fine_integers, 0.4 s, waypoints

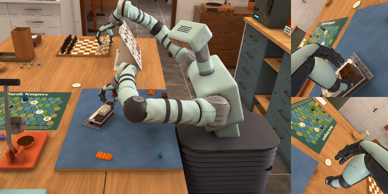R 593 -268 309, -1 0 -100, 99 -17 0, 39, tips 13 13 105, 21 65 105, 5 65 105. L 560 -37 101, 0 -1 -100, -92 40 0, 39, tips 13 -13 104, 21 -64 105, 6 -65 105. Base. Camera 442 1098 775, -4 -87 -50, -100 3 3
59296,-26834,30933,-24029,-20211,87,3924,1296,1324,10461,2055,6507,10510,512,6510,10545,56031,-3682,10126,17269,-26233,102,3933,1282,-1256,10417,2067,-6437,10512,577,-6461,10494,0,0,0

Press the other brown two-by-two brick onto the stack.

59272,-26842,30901,-24114,-20070,42,3910,1290,1254,10460,2053,6549,10507,605,6528,10539,50915,-7533,14126,14238,-28000,83,4326,1292,-1071,10413,1974,-6726,10509,576,-6752,10489,80,-42,1
